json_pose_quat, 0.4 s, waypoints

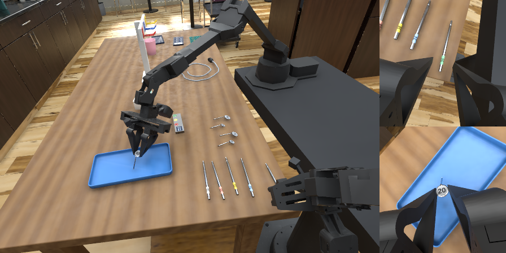R 630 -141 864, 36 43 -83, 77 -64 0, 19. L 295 75 870, -3 -54 -84, -100 5 0, 34. Camera 537 320 1315, -10 -76 -64, -98 19 -7
{"right": {"position": [0.630, -0.141, 0.864], "rotation": [0.122, -0.867, -0.405, -0.265], "gripper": 0.019}, "left": {"position": [0.295, 0.075, 0.870], "rotation": [0.206, 0.663, -0.693, 0.195], "gripper": 0.034}}

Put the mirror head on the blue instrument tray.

{"right": {"position": [0.632, -0.145, 0.849], "rotation": [0.130, -0.866, -0.399, -0.271], "gripper": 0.018}, "left": {"position": [0.295, 0.115, 0.920], "rotation": [0.203, 0.664, -0.693, 0.194], "gripper": 0.040}}
